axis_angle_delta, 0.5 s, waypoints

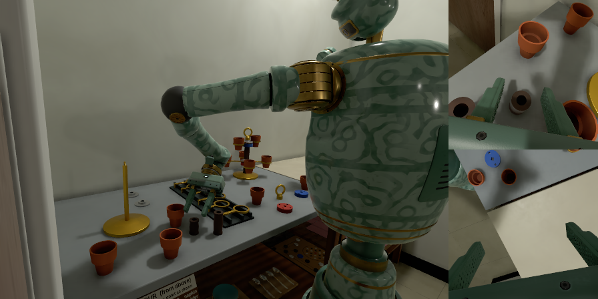R 454 -298 410, 1 0 -100, 100 0 1, 110. L 285 420 77, -47 60 -65, 78 63 2, 50. Base. Camera -361 701 408, 85 -49 -20, -49 -87 4

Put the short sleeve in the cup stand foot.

right position: 0.0 0.0 0.0
left position: 0.3 0.1 -1.2; rotation: -0.83 -0.53 0.16 0.2; gripper: 4.7
base: 0.0 0.0 0.0
